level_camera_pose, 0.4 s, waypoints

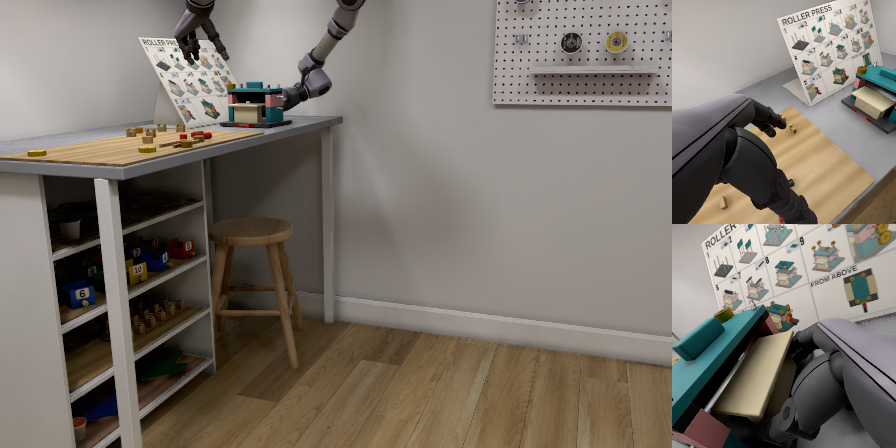R -228 157 2134, -36 49 -79, -91 0 42, 78, tips 15 2 124, 25 95 126, 5 95 126, -12 43 56, -28 40 50. L -319 -12 1691, 28 91 32, 81 -3 -59, 96, tips 15 10 124, 26 -104 125, 5 -104 126, -11 -40 66, -27 -38 59. Base. Camera 998, 0 24 97, 100 1 0
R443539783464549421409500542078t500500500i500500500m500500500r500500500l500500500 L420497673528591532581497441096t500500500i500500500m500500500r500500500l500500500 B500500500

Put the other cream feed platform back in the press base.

R443541784464549421409500542063t502521499i499491501m500490500 L420497673528590533581497441096t500501500i500500501m500501500
